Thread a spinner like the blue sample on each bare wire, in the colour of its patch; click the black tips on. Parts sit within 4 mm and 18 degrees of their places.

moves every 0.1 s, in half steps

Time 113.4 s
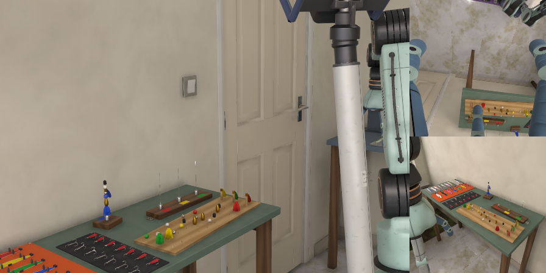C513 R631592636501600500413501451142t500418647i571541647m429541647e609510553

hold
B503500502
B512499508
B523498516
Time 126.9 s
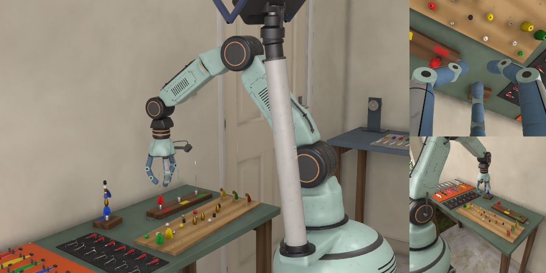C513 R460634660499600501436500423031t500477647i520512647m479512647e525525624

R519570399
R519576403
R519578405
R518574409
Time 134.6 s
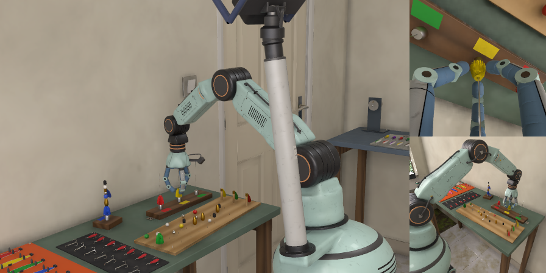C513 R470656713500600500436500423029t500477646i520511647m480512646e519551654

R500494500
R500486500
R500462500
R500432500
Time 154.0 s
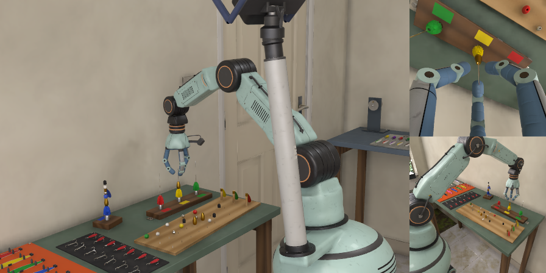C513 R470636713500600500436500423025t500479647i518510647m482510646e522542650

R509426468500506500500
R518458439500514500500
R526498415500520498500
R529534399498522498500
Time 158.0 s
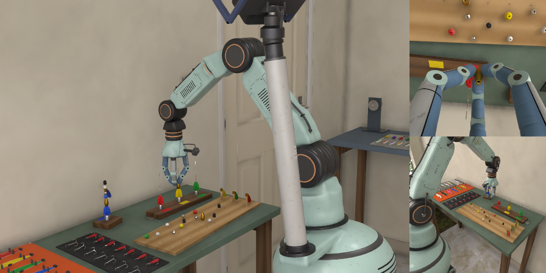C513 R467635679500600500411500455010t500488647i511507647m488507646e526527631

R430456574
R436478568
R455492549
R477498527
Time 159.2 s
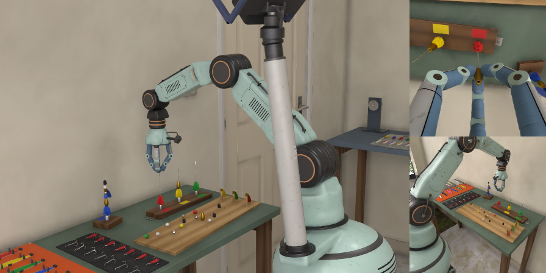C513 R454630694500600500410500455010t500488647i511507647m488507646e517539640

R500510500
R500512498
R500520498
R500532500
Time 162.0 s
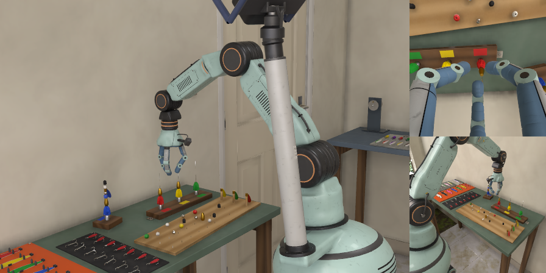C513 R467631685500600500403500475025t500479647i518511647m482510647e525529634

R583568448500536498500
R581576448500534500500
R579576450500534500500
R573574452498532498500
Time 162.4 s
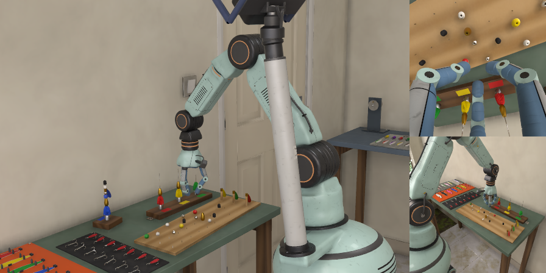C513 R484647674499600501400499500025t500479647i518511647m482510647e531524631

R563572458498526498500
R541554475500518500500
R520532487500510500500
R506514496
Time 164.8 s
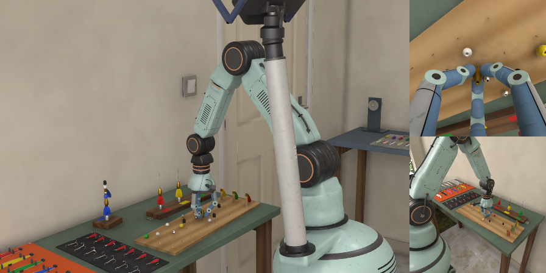C513 R492663669500600500401500512010t500487646i511506647m488506647e527529635

R495426534t500506497
R494412560
R492410580
R490412592
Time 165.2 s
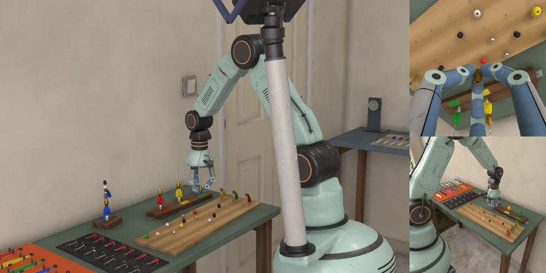C513 R491644683500600500401500512010t500487646i511506647m488506647e533524633

R491418594
R489426600
R489440608
R487462616
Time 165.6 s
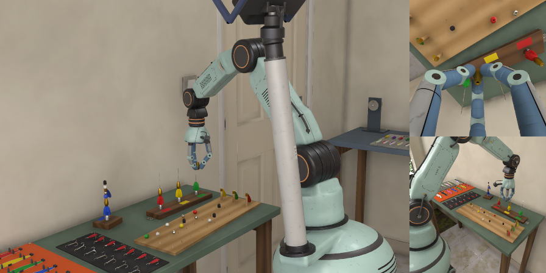C513 R489629706500600500401500512010t500487646i511506646m488507647e534527640

R487482622
R487496616
R491500600
R494500568
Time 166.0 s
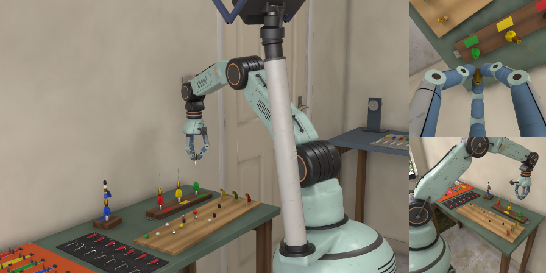C513 R487628729500600499401500512010t500487646i511506646m488507647e530542655

R495500538
hold
R500500504i492497495
R500500500
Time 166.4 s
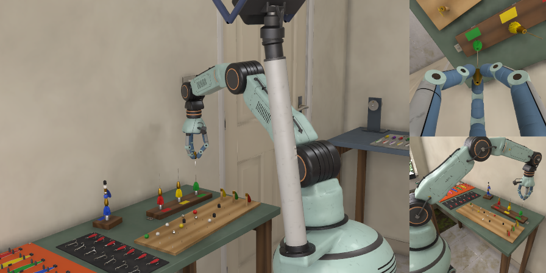C513 R486628732500600500401500512010t500487646i511506646m488507647e529546658

hold
hold
R500504500i493497497m508495495
R500510500
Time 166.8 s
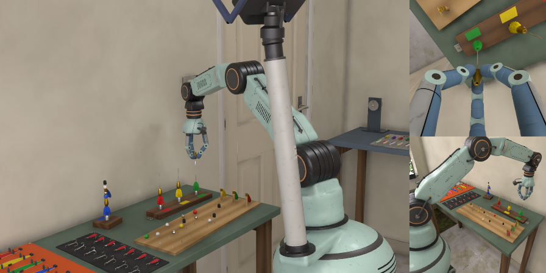C513 R486629732500600500401500512010t500488646i511506646m488506646e529546658

R500512500
R500510498
R500510498
R500512500
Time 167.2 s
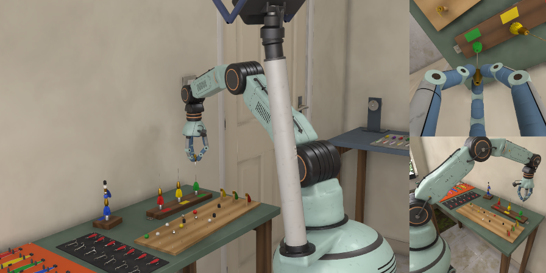C513 R486631732500600500401500512010t500488646i511507646m488506646e529546659

R500520500
R500532500
R500550500
R500566500
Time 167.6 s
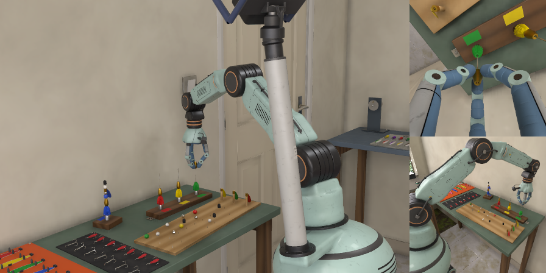C513 R486640732500600500401500512010t500488646i511507646m488506646e528548660

R500570500
R500562500
R500542500
R500520500t500504498i495497498m506496497
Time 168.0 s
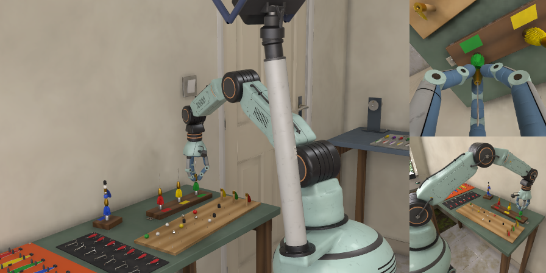C513 R486651732500600500401500512010t500488646i511507646m488506646e527553662

R500508500t500501499i498499499m502499499
R500504500t500499500i501501500m499501500
Rt500497500i503502500m497502500
Rt500495500i504503500m496502500
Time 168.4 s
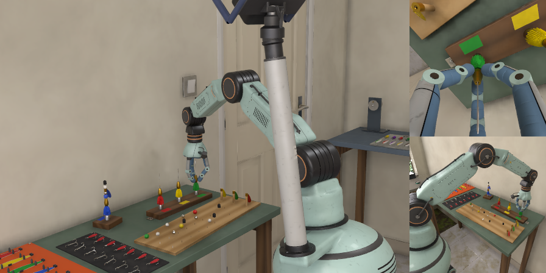C513 R486652732500600500401500512015t500485646i513508646m486508646e526554663

R500500500t500494500i505503500m495503500
Rm497502500
hold
R500492500
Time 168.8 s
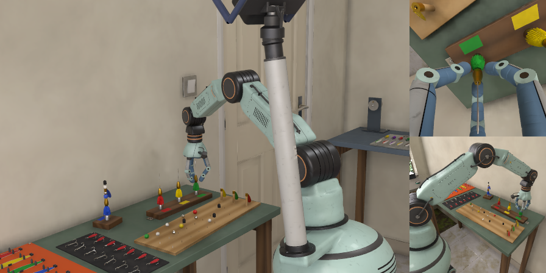C513 R486652732500600500401500512024t500480646i517510646m482510646e526554663

R500478500
R500450500
R500422500
R500408500
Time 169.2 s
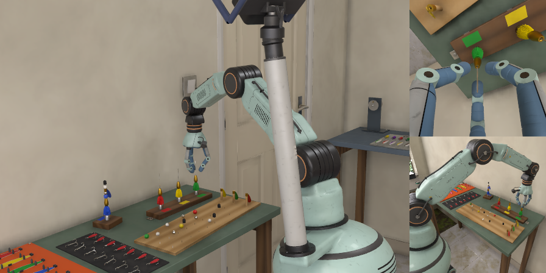C513 R486639732500600500401500512024t500480646i517510646m482510646e528550661

R500410494
R495436474500498500500
R491466448500496500500
R486486416498492500500
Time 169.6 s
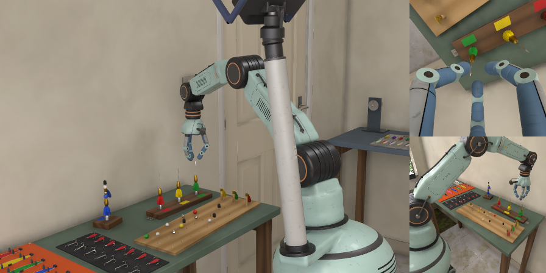C513 R485627724500600501400500510024t500480646i517510646m482510646e530541654

R483496390498490500500
R483502378500490500500
R483510376500492498500
R483528380498492498500
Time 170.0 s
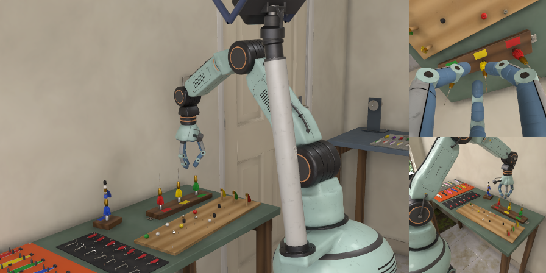C513 R481629698500600501400500503024t500480646i517510646m482510646e531528639

R483548386498492500500
R485564394498492500500
R485572400498492500500
R485578402498492500500
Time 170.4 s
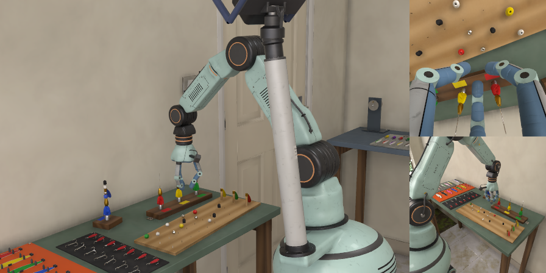C513 R477643675500600500400500497024t500480646i517510646m482510646e529525631

R485578404500492500500
R486576406500492500500
R488568414498494500500
R492548438498496500500
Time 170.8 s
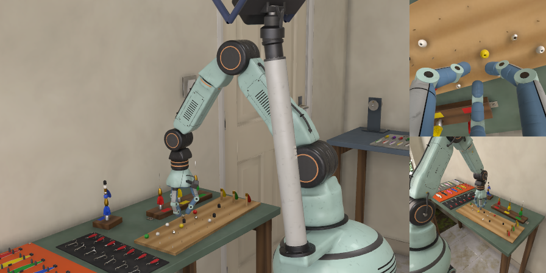C513 R474659656500600500400500491024t500480646i517510646m482510646e522528628

R495528466
R498510488
hold
R500500500
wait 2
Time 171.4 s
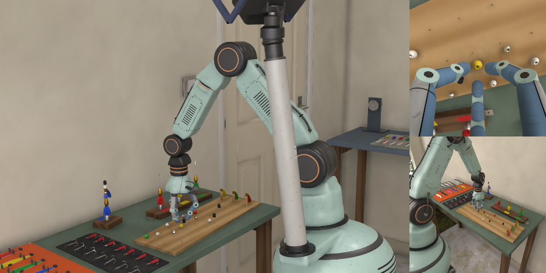C513 R474661653500600500400500491024t500480646i517510646m482510646e520529627

R500508500
R500516500
R500524500
R500526500
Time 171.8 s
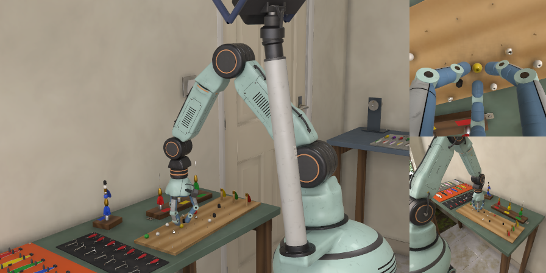C513 R474664653500600500400500491024t500480646i517510646m482510646e518531628

R500520502
R500512502t500504500i496497500m504498500
R500506500
R500504498t500504500m504498500
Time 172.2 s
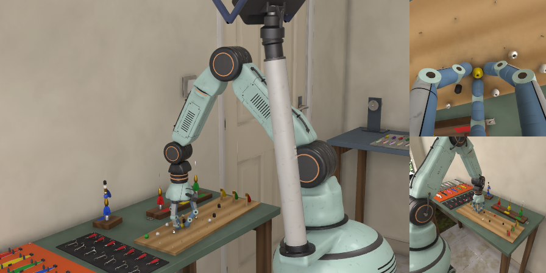C513 R474667653500600500400500491019t500483646i515509647m484509646e517533629

Rt500504500i496498500m504498500
Rt500504500i496498500m504498500
Rt500504500i496498500m504498500
Rt500501499i498499499m502499499
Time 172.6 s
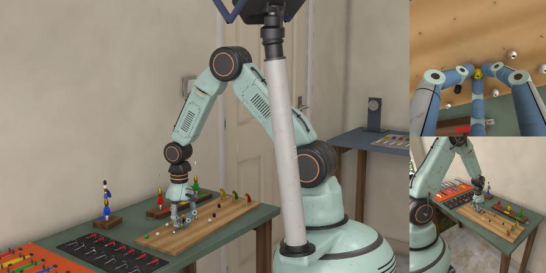C513 R473667653500600500400500491012t500486647i512507647m487507647e517532629

Rt500504498i494497497m506497497
R500496502t500505497i493496496m507496496
R500484506
R499456520
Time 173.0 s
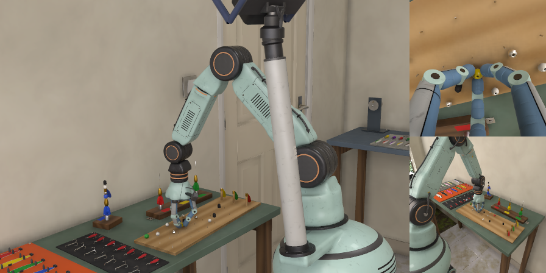C513 R474666654500600500400500491010t500487646i511507646m488507646e518532629

R497430538
R496418560
R494418578
R494420588
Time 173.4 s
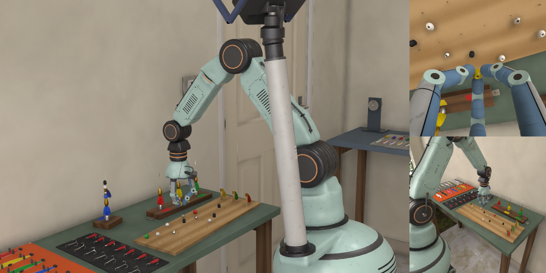C513 R473649666500600500400500491010t500487646i511506646m488507646e525527629

R492420590
R492422592
R493432596
R493450606
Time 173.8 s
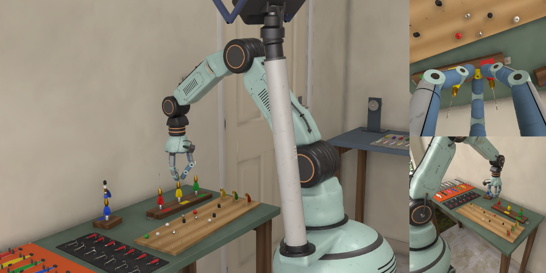C513 R472632686500600500400500491010t500487646i511506646m488507646e527528634

R491470612
R491486606502498502500
R492496592
R496500562
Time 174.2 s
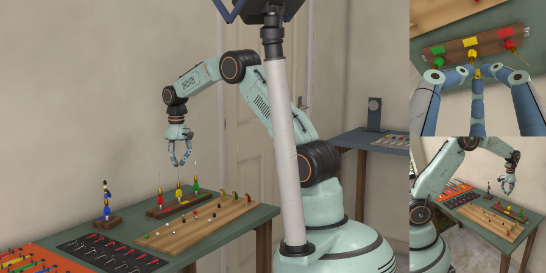C513 R470628709500600500400500490010t500487646i511507646m488507646e524537646

R497502532
R498500512
hold
hold
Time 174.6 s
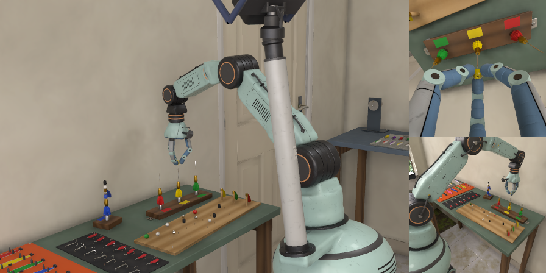C513 R470628713500600500400500490010t500487646i511507646m488507646e523540648

hold
R500504498
R500508498
R500512498
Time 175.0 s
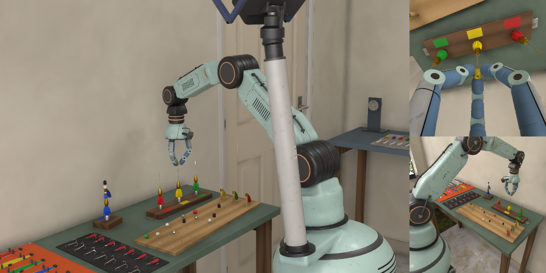C513 R470629713500600500400500490010t500487646i511507646m488507646e523540648

R500512500
R500510500
R500512500
R500522500
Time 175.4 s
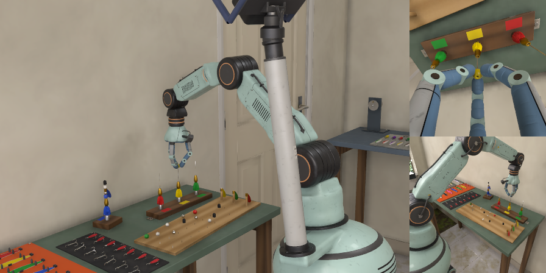C513 R470632713500600500400500490010t500487646i511507646m488507646e523541649

R500536500
R500550500
R500556500
R500544500
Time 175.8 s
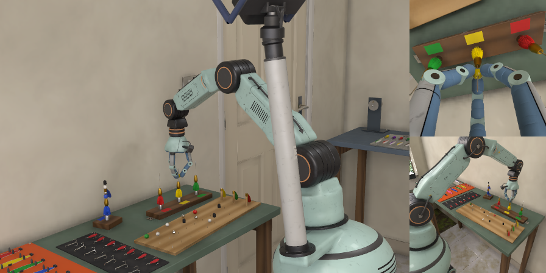C513 R470643713500600500400500490010t500487646i511507646m488507646e521544651

R500526500t500503499i496497498m505497498
R500510500t500501499i499499499m502499499
R502504498t500499500i501501500m499501500
Rt500497500i503502500m497502500
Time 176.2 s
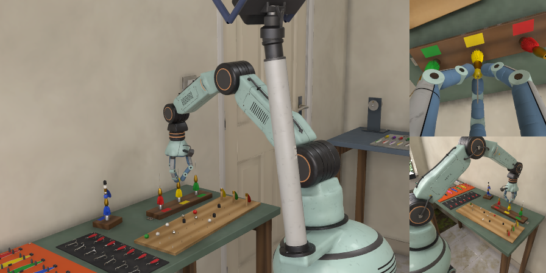C513 R470645712500600500400500490013t500485646i512507647m487508646e521545651

R500500500t500495500i504503500m496502500
Rt500495500i505503500m496502500
hold
R500498500m498501500
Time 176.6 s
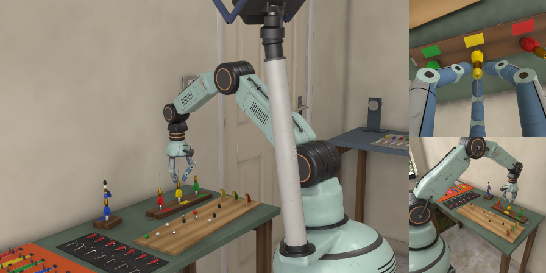C513 R470645713500600500400500490023t500480646i517510646m483510646e521545651

R500490500
R500476500
R500450500
R500428500
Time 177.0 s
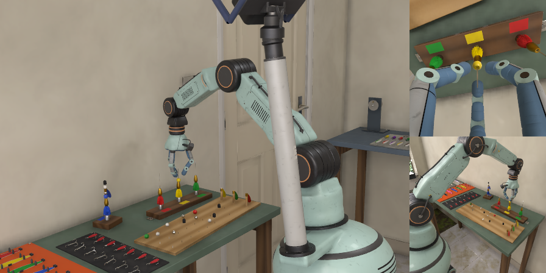C513 R470637713500600500400500490024t500480646i518510646m482510646e522543650

R506428492
R513446478
R527482449
R542520425
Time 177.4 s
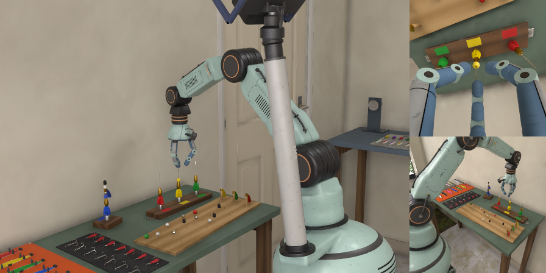C513 R474629705499600501400500490024t500480646i518510646m482510646e526535644

R550550411
R550570413
R542584427498502498500
R531594445
